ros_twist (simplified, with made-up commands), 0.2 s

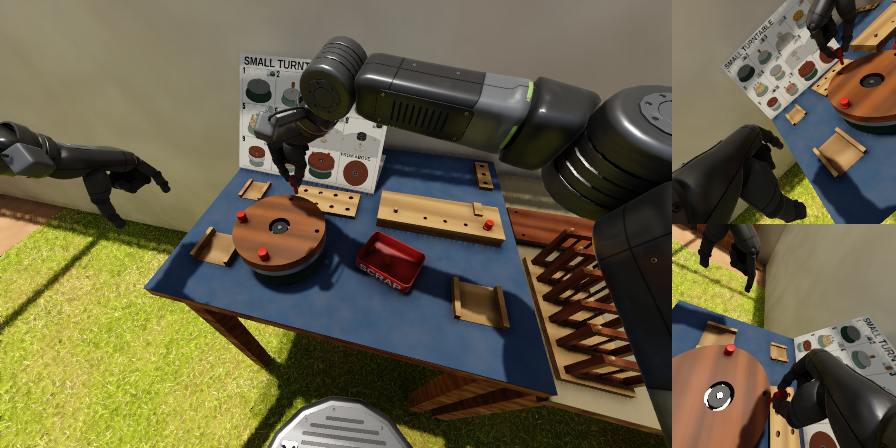R 532 139 154, 0 0 -100, 57 82 -1, 3, tips 15 34 124, 17 58 125, 7 45 62, -10 42 56, -22 42 51. L 442 398 152, 0 0 -100, -96 30 0, 56, tips 15 2 124, 15 -95 125, 6 -44 74, -10 -40 66, -21 -39 60. Base. Head 6 40. Camera 156 12 465, 65 7 -76, 10 -100 -1

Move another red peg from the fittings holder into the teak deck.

right_twist: {linear: {x: -0.002, y: 0.048, z: -0.016}, angular: {x: 0.00, y: 0.00, z: 0.00}}
right_gripper: {position: 0.000}
right_thumb: {thumb_x: 0.000, thumb_y: 0.000, thumb_z: 0.000}
right_index: {index_x: 0.000, index_y: 0.000, index_z: 0.000}
right_middle: {middle_x: 0.000, middle_y: 0.000, middle_z: 0.000}
right_ring: {ring_x: 0.000, ring_y: 0.000, ring_z: 0.000}
right_little: {little_x: 0.000, little_y: 0.000, little_z: 0.000}
left_twist: {linear: {x: 0.000, y: 0.000, z: 0.000}, angular: {x: 0.00, y: 0.00, z: 0.00}}
left_gripper: {position: 0.056}
left_thumb: {thumb_x: 0.000, thumb_y: 0.000, thumb_z: 0.000}
left_index: {index_x: 0.000, index_y: 0.000, index_z: 0.000}
left_middle: {middle_x: 0.000, middle_y: 0.000, middle_z: 0.000}
left_ring: {ring_x: 0.000, ring_y: 0.000, ring_z: 0.000}
left_little: {little_x: 0.000, little_y: 0.000, little_z: 0.000}
cmd_vel: {linear: {x: 0.000, y: 0.000}, angular: {z: 0.00}}
head: {pan: 0.00, tilt: 0.00}
